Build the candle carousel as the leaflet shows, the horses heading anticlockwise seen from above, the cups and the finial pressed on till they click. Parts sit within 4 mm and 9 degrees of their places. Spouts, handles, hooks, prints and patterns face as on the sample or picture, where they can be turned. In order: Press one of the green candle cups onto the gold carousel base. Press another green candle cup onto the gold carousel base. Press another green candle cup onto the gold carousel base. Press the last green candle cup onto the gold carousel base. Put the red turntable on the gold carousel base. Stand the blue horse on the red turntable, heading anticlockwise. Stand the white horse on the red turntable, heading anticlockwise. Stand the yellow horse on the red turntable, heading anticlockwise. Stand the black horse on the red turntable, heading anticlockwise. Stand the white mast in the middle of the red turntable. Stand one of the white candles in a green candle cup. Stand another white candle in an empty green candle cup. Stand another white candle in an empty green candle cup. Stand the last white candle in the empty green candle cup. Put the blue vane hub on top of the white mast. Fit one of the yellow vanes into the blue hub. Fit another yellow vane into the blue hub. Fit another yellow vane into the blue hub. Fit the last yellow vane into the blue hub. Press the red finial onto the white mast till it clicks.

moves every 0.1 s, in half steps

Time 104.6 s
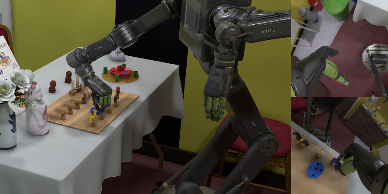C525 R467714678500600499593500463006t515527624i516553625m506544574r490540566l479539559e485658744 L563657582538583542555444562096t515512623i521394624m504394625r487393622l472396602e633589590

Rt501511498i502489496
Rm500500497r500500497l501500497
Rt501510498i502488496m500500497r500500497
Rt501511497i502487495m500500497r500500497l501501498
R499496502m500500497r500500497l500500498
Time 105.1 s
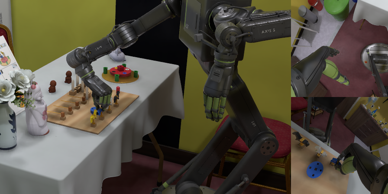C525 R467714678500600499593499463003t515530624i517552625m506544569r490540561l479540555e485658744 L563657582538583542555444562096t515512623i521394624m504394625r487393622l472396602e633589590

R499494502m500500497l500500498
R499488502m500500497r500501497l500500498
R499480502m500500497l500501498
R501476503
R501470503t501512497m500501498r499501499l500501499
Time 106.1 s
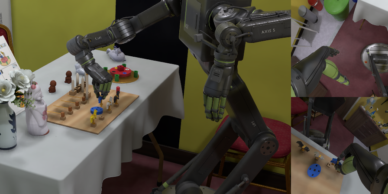C525 R467700681500600500593500463004t515530624i517552625m506545563r490543556l478542551e482654749 L563657582538583542555444562096t515512623i521394624m504394625r487393622l472396602e633589590

R507464559500504500500
R510470582500506500500
R514476596501510503500e515484600
R518482603501516503500e523480611
R519490606501518503500
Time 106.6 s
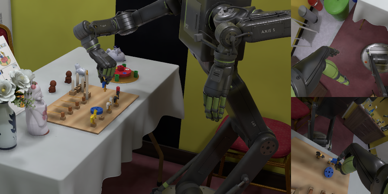C525 R469693702498600500590502456004t515530624i517552625m506545563r490543556l478542551e485651772 L563657582538583542555444562096t515512623i521394624m504394625r487393622l472396602e633589590

R523496607501520503500
R527500606503520503500
R530506605503520503500
R532510604503520503500
R535512601503520503500e578462588
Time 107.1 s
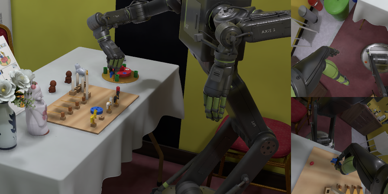C525 R476694731495600503580506440004t515530624i517552625m506545563r490543556l478542551e501644800 L563656582538583542555444562096t515512623i521394624m504394625r487393622l472396602e633589590

R535516601503520503500e580452580
R533518602503520503500
R528516605503520503500
R522514604503520503500
R515512604503520503500
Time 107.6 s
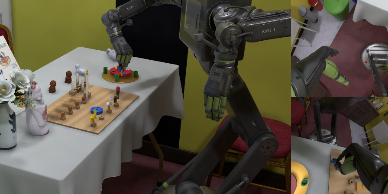C525 R484698756492600506568510427004t515530624i517552625m506545563r490543556l478542551e521625819 L563656582538583542555444562096t515512623i521394624m504394625r487393622l472396602e633589590

R509510604503520503500
R505510603504516501500
R503514598502512501500
R502518587502508501500
R500520568
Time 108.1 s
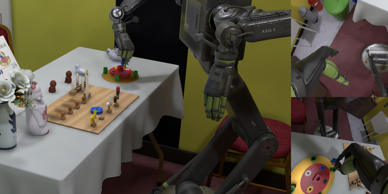C525 R486702785492599510555513418004t515530624i517552625m506545563r490543556l478542551e528608822 L563656582538583542555444562096t515512623i521394624m504394625r487393622l472396602e633589590

R498520548
R499520527
R500518513t503512497
hold
hold
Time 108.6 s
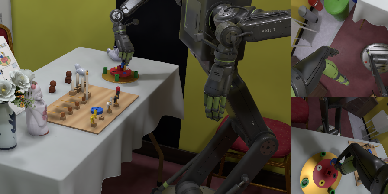C525 R486707793492599510555513418004t515530624i517552625m506545563r490543556l478542551e528609822 L563656582538583542555444562096t515512623i521394624m504394625r487393622l472396602e633589590

hold
hold
hold
R497500497
hold
R497498497
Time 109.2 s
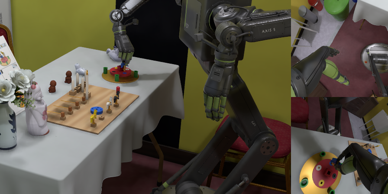C525 R486707793492599510555513418004t516530624i517552625m506545563r490543556l478542551e528610822 L563656582538583542555444562096t515512623i521394624m504394625r487393622l472396602e633589590

R499498497
hold
hold
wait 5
R499500497499502497500
R499502497498502493500
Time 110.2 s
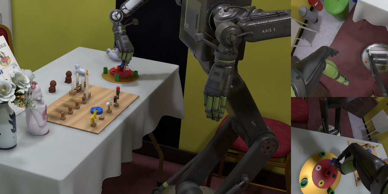C525 R486707792492599510555513417004t516530624i517552625m506545563r490543556l478542551e528610822 L563656582538583542555444562096t515512623i521394624m504394625r487393622l472396602e633589590

R499504497498502493500t500512497
R498504499
R498506499
R500508500
R500510500
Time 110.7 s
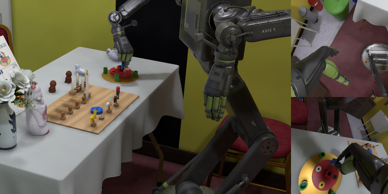C525 R486709792496599509554510417004t514530624i517552625m506545563r490543556l478542551e527613822 L563656582538583542555444562096t515512623i521394624m504394625r487393622l472396602e633589590

R498510499
R498506499
Rt503512497
R500500500
hold
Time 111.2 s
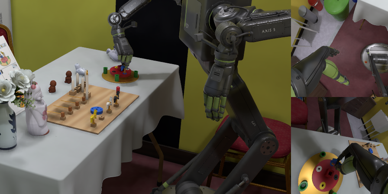C525 R485710792495599509554510417004t515530624i517552625m506545563r490543556l478542551e527614822 L563656582538583542555444562096t515512623i521394624m504394625r487393622l472396602e633589590

hold
hold
hold
R500502500
hold
hold
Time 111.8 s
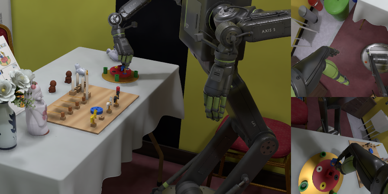C525 R486710792495599509554510417004t515530624i517552625m506545563r490543556l478542551e527614822 L563656582538583542555444562096t515512623i521394624m504394625r487393622l472396602e633589590

R498500499
R498502499t503521493i504479490r500500501l500499501
R498504499500502500500t504528489i506473485
R498506499t504529488i506472484
R498506499502504501500t504530488i506471484r500500499l501500500
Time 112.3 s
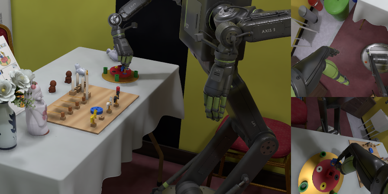C525 R485711792495599509553510416002t515531624i517551625m506545563r490543557l478541552e526615822 L563656582538583542555444562096t515512623i521394624m504394625r487393622l472396602e633589590

R498504499
R500504500
R500504500500502500500
R498504499
R498504499
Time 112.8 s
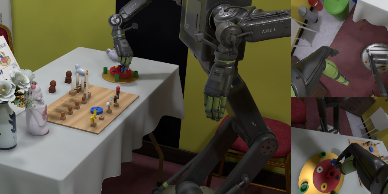C525 R486712792496599510552511415002t514530624i517551625m506545563r490543556l478541551e526615822 L563656582538583542555444562096t515512623i521394624m504394625r487393622l472396602e633589590

R498506499
R497506501
R497506501
hold
R497502501t507530488i506472485
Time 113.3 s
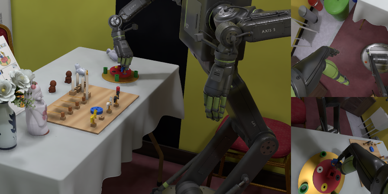C525 R486713792496599510552511415002t514530624i517550625m506545563r490543556l478541551e526616822 L563656582538583542555444562096t515512623i521394624m504394625r487393622l472396602e633589590

R497502501
hold
hold
hold
R499500502t504522492i504480490
R499498502t501507499i501494498
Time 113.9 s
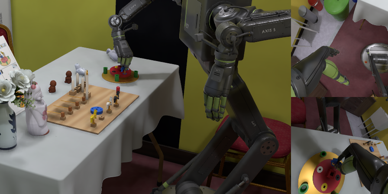C525 R486713792495599510552511415002t515530624i517550625m506545563r490543556l478541551e526616822 L563656582538583542555444562096t515512623i521394624m504394625r487393622l472396602e633589590

R497496501t500499500i500501500
R498496499t500497500i499503500
R498492499t500495499i499506499m500500501r500500501
R501486498t501484499i499523499m500499505r500498503l500499504
R499474497i499521500m500499504r500498506l500499503
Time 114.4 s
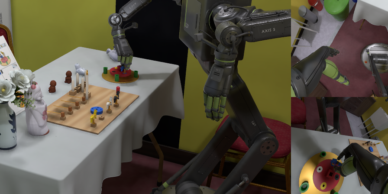C525 R486711792495599510552511415022t515518624i516566625m506544566r490541558l478541553e527614822 L563656582538583541555444562096t515512623i521394624m504394625r487393622l472396602e633589590

R499466496t500495500i499515500m500497505r500500504l501497504
R498466489t500503501m500500506r500500502l501499504
R496472473m500500506r500500502l500500504
R495474454m500501504
R493474434500496500500r500500502l500500502
